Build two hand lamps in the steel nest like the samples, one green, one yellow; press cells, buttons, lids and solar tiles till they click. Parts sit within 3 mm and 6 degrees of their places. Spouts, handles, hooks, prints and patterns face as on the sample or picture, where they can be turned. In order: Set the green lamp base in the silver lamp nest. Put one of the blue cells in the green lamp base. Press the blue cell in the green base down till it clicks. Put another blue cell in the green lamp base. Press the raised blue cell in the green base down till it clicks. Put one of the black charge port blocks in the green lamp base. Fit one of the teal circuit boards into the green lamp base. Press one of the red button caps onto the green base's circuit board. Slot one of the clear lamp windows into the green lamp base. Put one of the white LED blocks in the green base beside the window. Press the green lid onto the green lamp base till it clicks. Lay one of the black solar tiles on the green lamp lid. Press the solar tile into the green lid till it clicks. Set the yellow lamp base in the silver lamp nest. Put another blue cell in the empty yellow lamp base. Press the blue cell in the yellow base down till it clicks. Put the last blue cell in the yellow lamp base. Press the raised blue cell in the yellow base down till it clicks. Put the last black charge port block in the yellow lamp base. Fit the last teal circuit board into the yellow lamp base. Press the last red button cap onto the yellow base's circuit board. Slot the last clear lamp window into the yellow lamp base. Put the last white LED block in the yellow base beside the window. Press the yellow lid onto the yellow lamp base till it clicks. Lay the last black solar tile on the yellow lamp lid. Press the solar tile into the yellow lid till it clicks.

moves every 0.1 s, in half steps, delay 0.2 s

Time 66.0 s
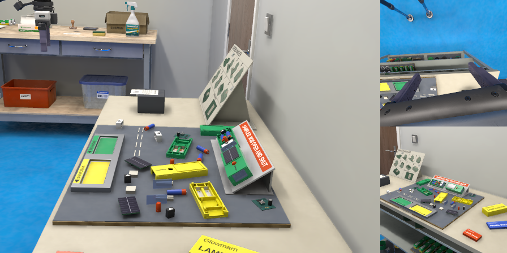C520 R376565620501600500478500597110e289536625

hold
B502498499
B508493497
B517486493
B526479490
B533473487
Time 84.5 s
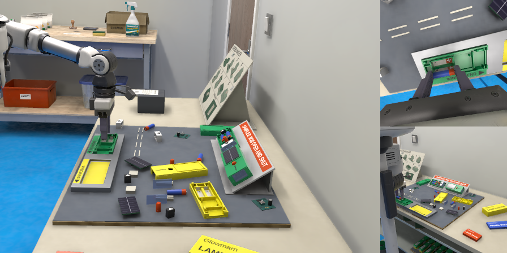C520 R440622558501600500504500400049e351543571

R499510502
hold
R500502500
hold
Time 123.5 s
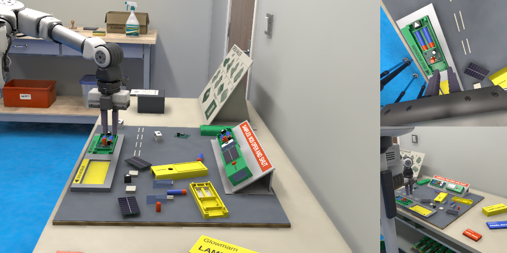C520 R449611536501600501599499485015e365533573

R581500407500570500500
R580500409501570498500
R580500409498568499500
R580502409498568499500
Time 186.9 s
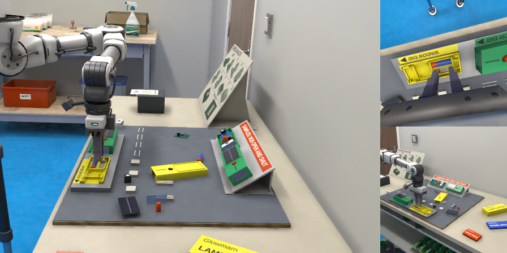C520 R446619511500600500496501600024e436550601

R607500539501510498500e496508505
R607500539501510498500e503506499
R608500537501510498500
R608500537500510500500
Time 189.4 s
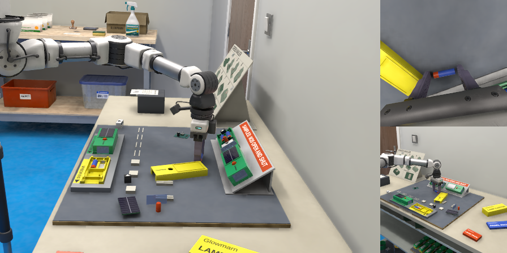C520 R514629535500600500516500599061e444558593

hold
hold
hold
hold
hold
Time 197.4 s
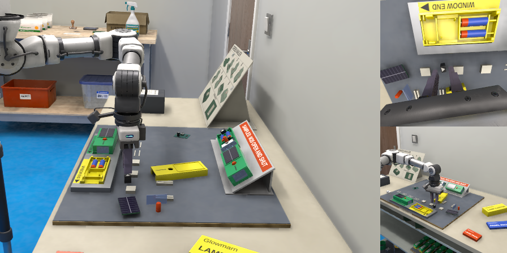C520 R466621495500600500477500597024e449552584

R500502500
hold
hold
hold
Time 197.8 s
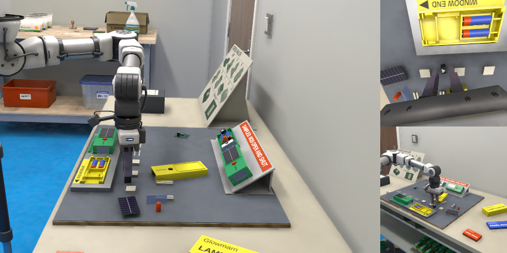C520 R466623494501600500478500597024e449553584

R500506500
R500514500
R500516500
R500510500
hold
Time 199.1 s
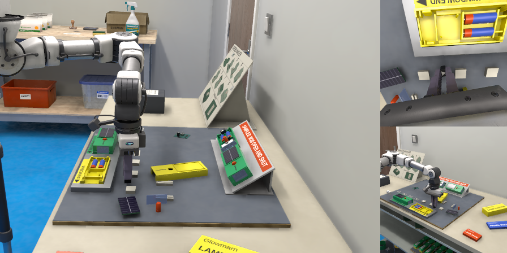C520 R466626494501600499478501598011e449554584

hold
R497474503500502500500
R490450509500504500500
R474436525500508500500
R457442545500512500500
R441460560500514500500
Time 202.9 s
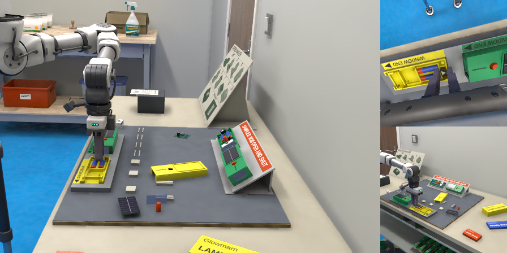C520 R443621518501600500495500600017e428551608

R578488594499494502500
R583496603500494500500
R585500603500494500500
R587502604500494500500
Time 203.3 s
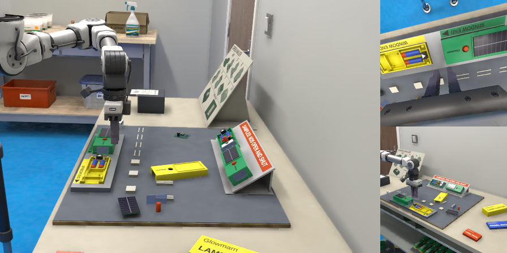C520 R452615529501600500493500600017e417548615

R587502604500494500500
R587500604501492498500
R587500604501492498500
R586502601503494499500
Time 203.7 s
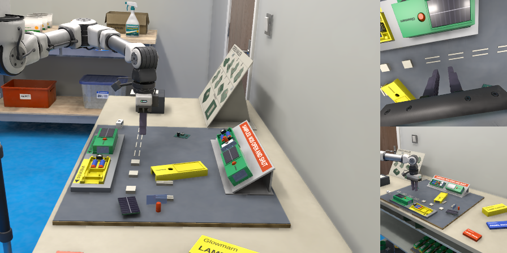C520 R472615554500600499488501599021e409548620

R578508592503494499500
R570514579
R553526561501496498500
R537536540
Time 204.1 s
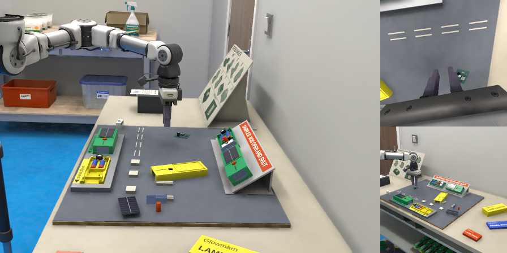C520 R488615572500600500484500599021e410550619

R519538519
R507532504
R501518498
hold
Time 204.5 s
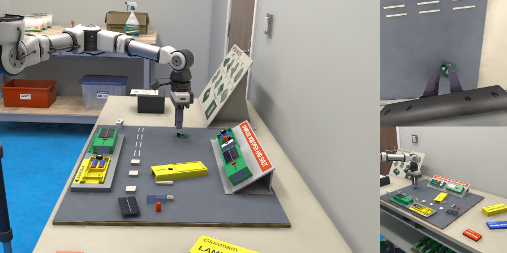C520 R497622584500600500481500598021e413553618

hold
R500500500
R500502500
R500508500
R501514498500498500500
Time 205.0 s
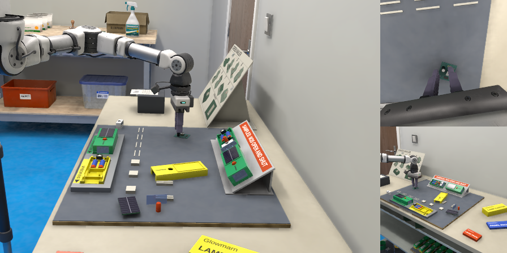C520 R498625584500600500482500598021e413554618

R501516498
R500512500
hold
hold
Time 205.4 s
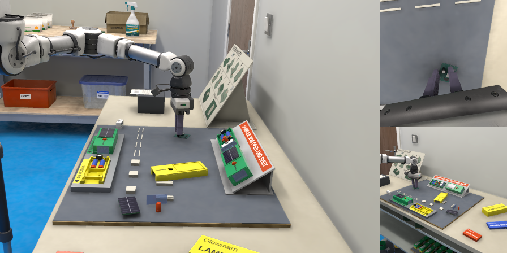C520 R498626584500600500481500598021e413556618

R500500500500500500486
hold
hold
hold
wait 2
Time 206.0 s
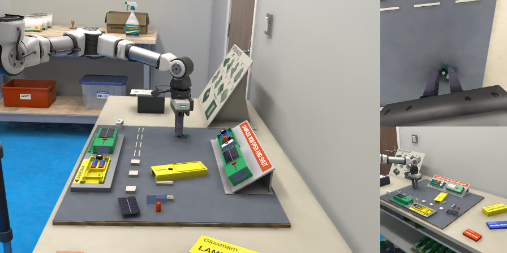C520 R498628584500600500481500598019e413556618

hold
hold
R498472495500488500500
R493446489500472500500e497478501
R485436476500452500500e493472502
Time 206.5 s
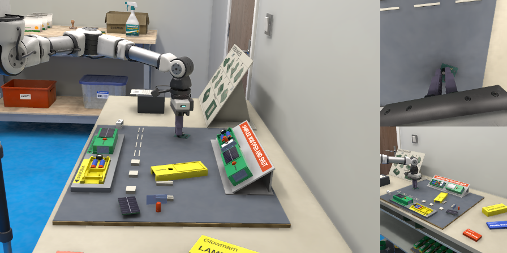C520 R498628584500600500481500598009e413556618

R477448462500436500500e493476502
R469462449499426502500
R464474443500424500500
R460488438500424500500
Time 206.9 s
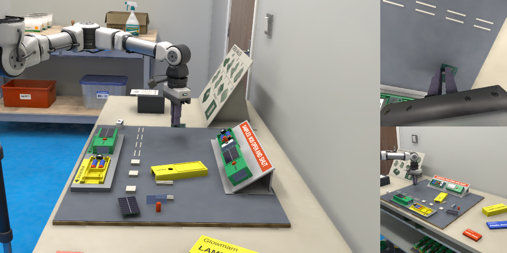C520 R495617579500600500451500587009e412551618

R459496435499424502500
R461500436499422502500
R461500436500422500500
R461500436500424500500
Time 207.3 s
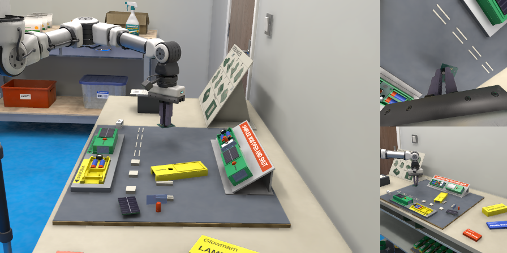C520 R486613565500600500410500544009e411547618

R461500436500424500500
R461500436499424502500
R461500436500424500500e518496489
R461500436500422500500e521498488
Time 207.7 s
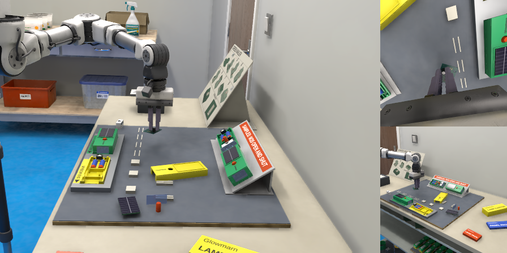C520 R478613552501600501400501490009e413544617

R461500436500422500500e524494485
R461500436500424500500e528486480
R461500436500424500500
R463500436500424500500
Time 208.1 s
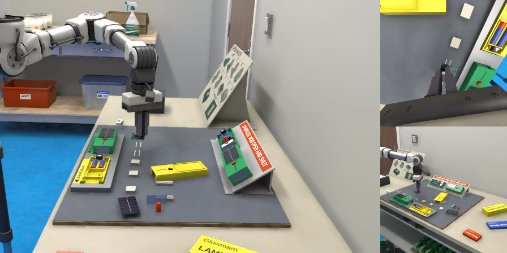C520 R469613538501600500420501440009e418543614

R463500436498422499500
R461500436500422500500
R461500436500424500500
R461500436500424500500
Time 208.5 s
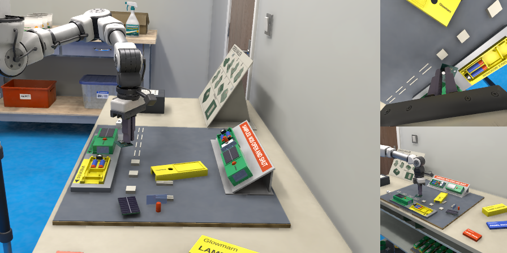C520 R462613527501600500456501410009e425539609

R463502436500424500500e543494460
R463502436500424500500
R462506438498426499500
R464516443498438499500
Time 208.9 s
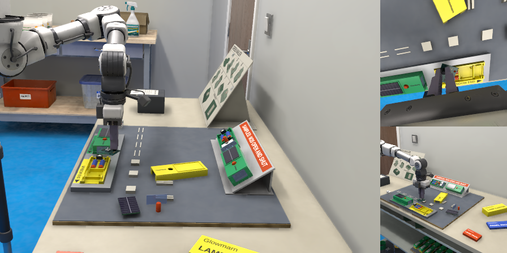C520 R453613512501600500516500401009e433536600

R472526452500454500500
R483530471500476500500
R493528489
R498516499
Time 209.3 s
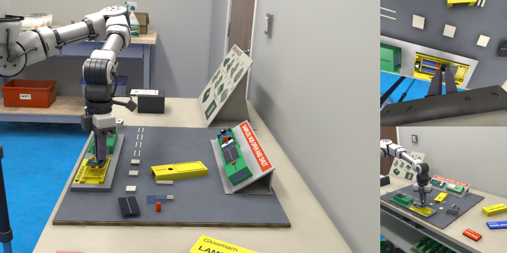C520 R447616501501600500551499414009e442535590

hold
R502500501
hold
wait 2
R500502500500498500500
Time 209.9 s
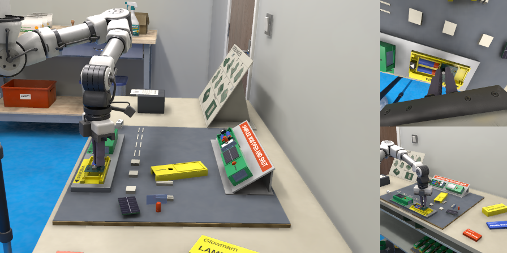C520 R446620500501600500554499416009e444537588

R500506500500496500500
R501508498
R501510498
R500510500
R499508502
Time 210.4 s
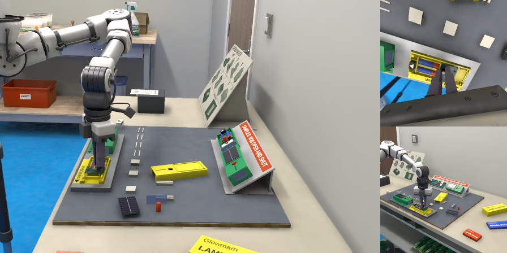C520 R446621500501600500555499417009e444537588

R500508500
R500508500
R500506500
hold
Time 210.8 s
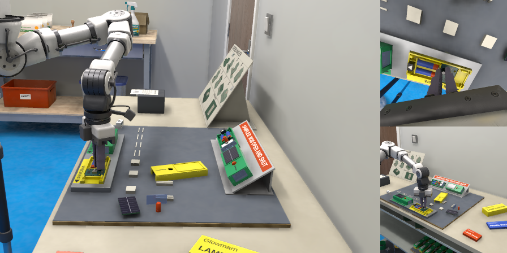C520 R446623500501600500555499417009e445538588

hold
R500502500500500500506
hold
hold
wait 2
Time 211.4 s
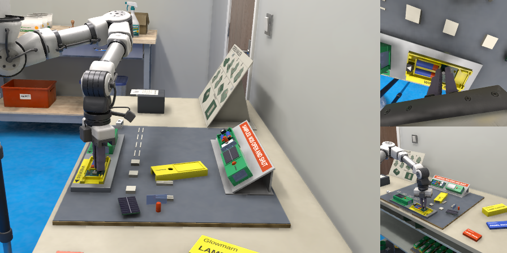C520 R446623500501600500555499417009e445539588

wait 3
R503474497
R510450489
R540450463
R571468434500500500508
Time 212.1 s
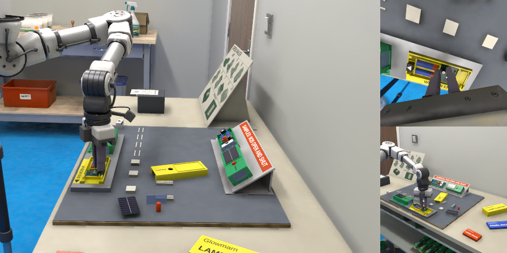C520 R446622500501600500555499417015e445538588

R593486414
R599496409500502500500
R599500409
R599502409
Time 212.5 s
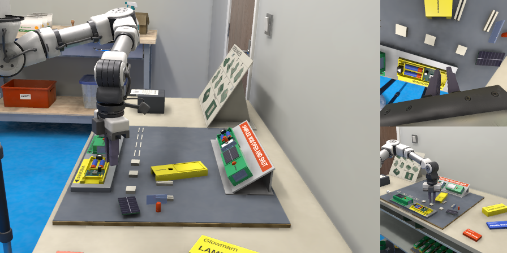C520 R459614488501600500555499417017e450536577

R591506413
R581510424
R564520442
R546532459499502497500
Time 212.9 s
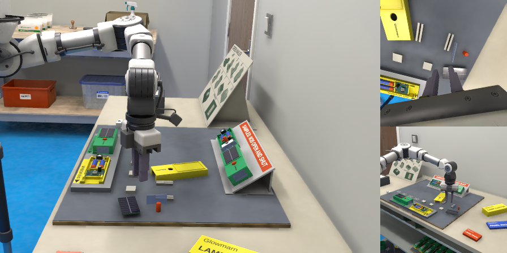C520 R478615470500600500555500416023e459540557

R524536479
R509530492
R502518501500500500500
hold
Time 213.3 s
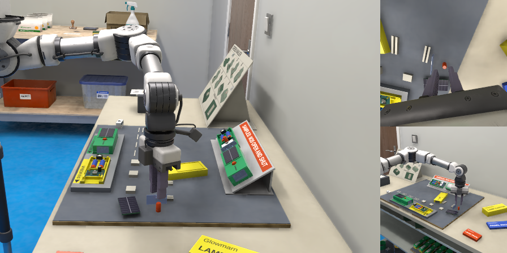C520 R488620460500600500554500416023e461545546

hold
hold
R500512500
R501524498
R501526498
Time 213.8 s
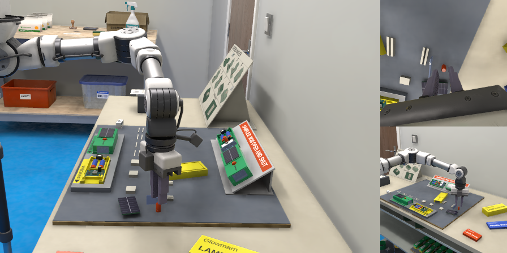C520 R488622460500600500554500416023e461546546

R501516498
R500508500
hold
hold
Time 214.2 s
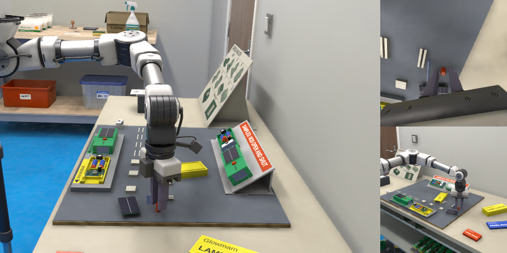C520 R488627460500600500554500416023e462549545

R502500501500500500477
hold
R500500500
hold
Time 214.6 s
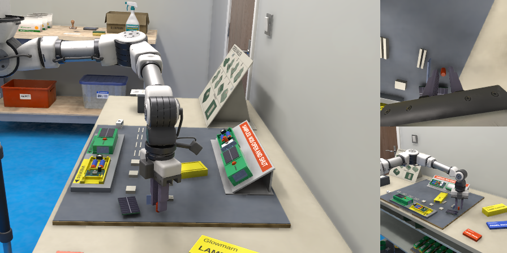C520 R489627460500600500554500416023e462549545

hold
hold
hold
hold
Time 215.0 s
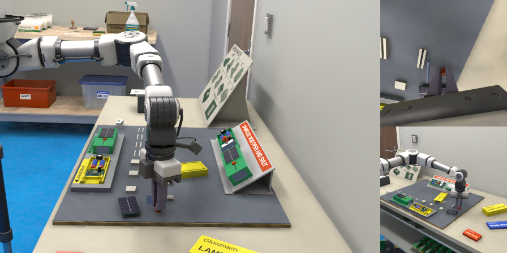C520 R488627460500600500554500416010e462549545

R497470503
R489442509
R465424528
R439428549500498500500
R415452570
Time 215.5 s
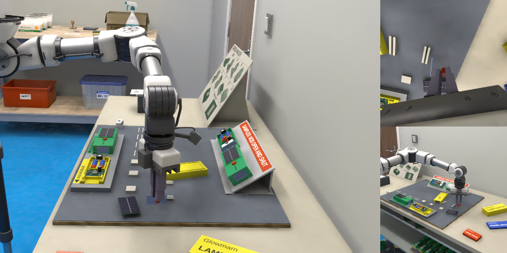C520 R488621461501600500554500416010e461545547

R398478581
R390496587
R392500586
R399504579
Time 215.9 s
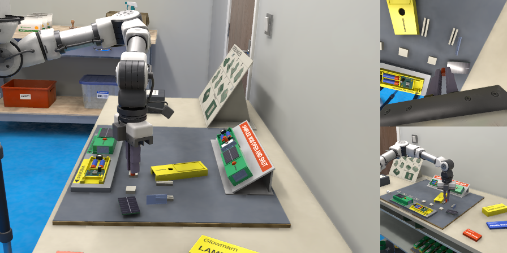C520 R469611476502600500554499416010e456536563

R410508573e463494570
R427516558
R445526543499498502500
R469532523
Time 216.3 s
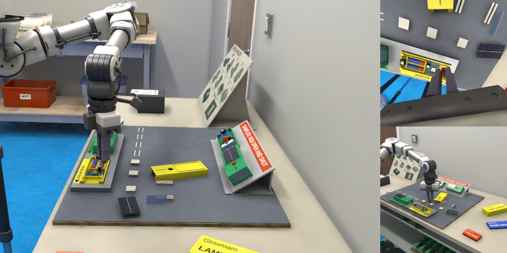C520 R452611490502600499554499416010e448532579

R489530509
R500518500
R501506498
hold
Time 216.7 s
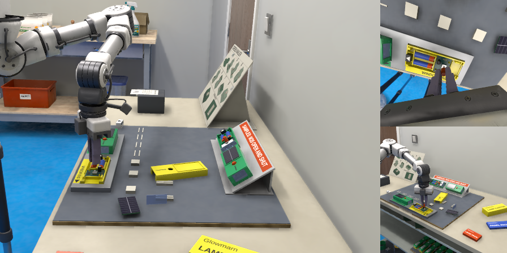C520 R444617496501600499555499417010e446534584

hold
hold
R500504500
R500508500
R500510500
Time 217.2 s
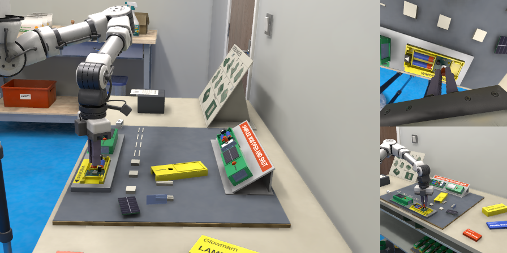C520 R444617496501600499555499417010e446535584

R500510500
R500510500
R500510500
hold
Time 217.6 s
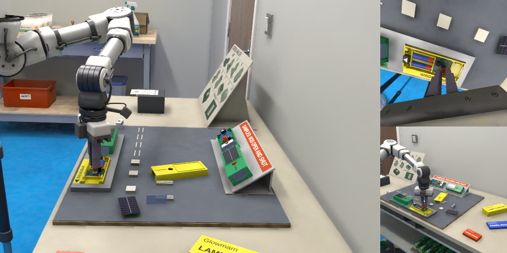C520 R444619496501600499555499417010e446535584

hold
hold
R500508500
R500514500
R500518500502498501500
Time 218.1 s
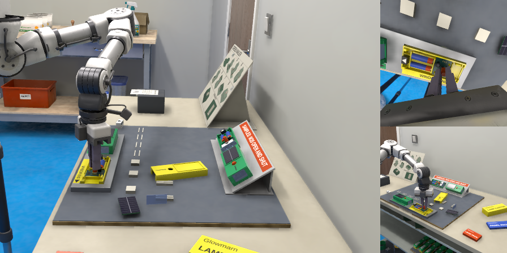C520 R444621496501600499555499417010e447536584

R500520500
R502520501
hold
hold
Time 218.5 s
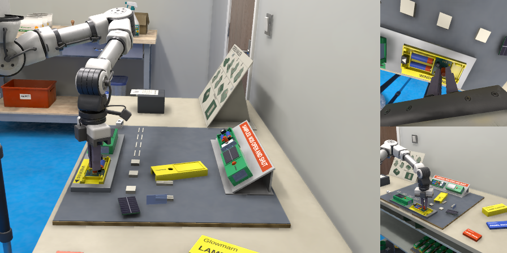C520 R444621496501600500556499417010e447536583

R502510501500500500500
R500502500500500500510
R500500500500500500507
hold
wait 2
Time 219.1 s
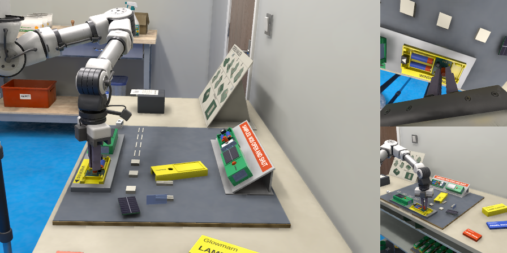C520 R444621496501600500555499417010e447536583

hold
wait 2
R503472499
R511448493500502500500
R543450474500510500500
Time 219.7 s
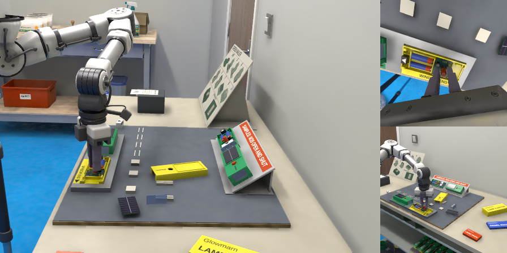C520 R444621496501600500555499417017e447536583

R573468453500518500496
R592486441500524500500
R598496436500526500500
R597500438500528500500
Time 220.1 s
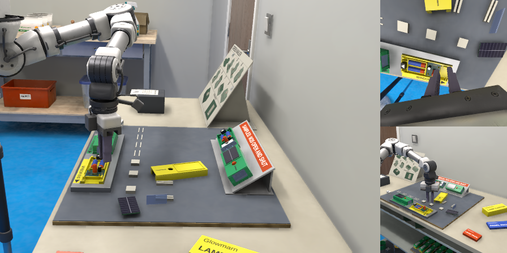C520 R452612491501600500550499413017e448533580

R597502438500528500500
R594510441500526500500
R587518445499524497500
R567534458499518497500
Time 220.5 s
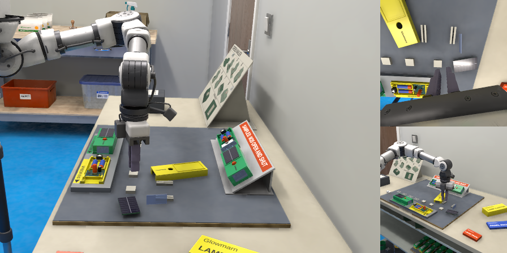C520 R472612478500600500532500405013e455537566

R546546471499512497500
R522544486
R508534496501502498500
R500518500
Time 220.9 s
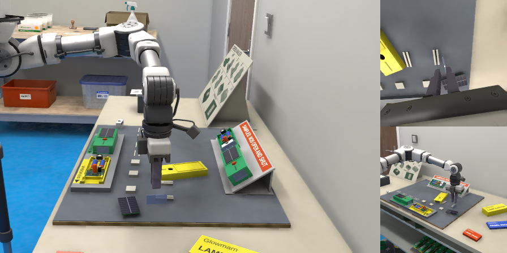C520 R487619468500600500519500402013e460543555

hold
hold
hold
R500510500
R500520500
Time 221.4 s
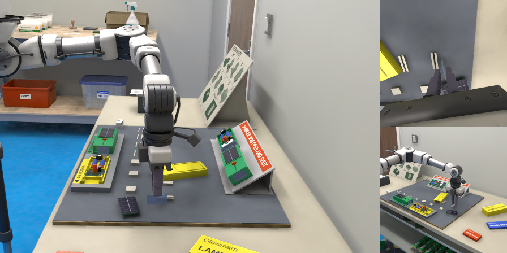C520 R487622468501600501518500402013e460546554

R500520500
R500512500498500499500
R500506500
hold
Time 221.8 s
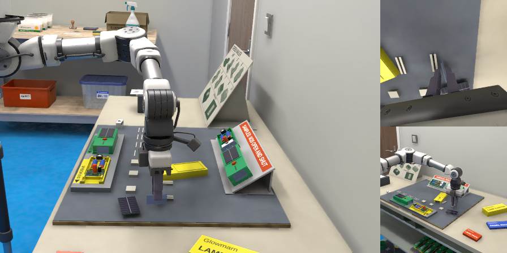C520 R487625468501600501518500402013e460547553

hold
R501500498500500500487
hold
hold
hold
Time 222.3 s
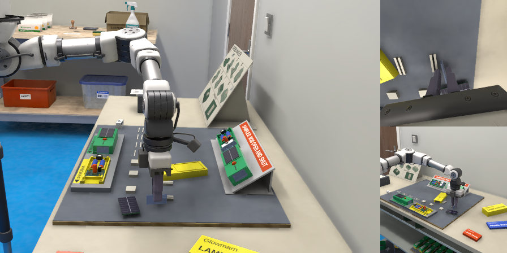C520 R487626468501600500518500402013e460547554

hold
hold
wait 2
R495474502
R487448506500502500500
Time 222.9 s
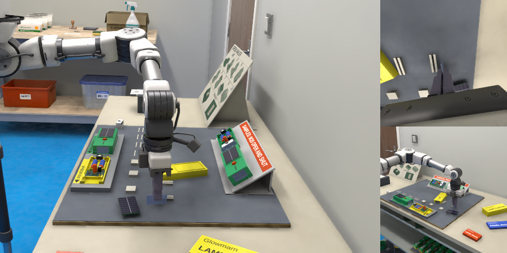C520 R487626468501600500518500402002e460547554

R463436515500506500500
R439442523502508501500
R419460532501508503500
R407480536499508502500
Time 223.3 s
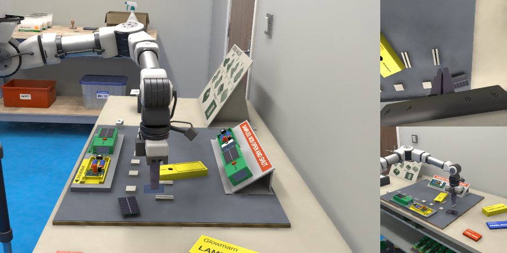C520 R484618469501600500517499401002e459543557

R402494538499508502500
R402498540502508501500
R405504537502508501500
R412510533499508502500
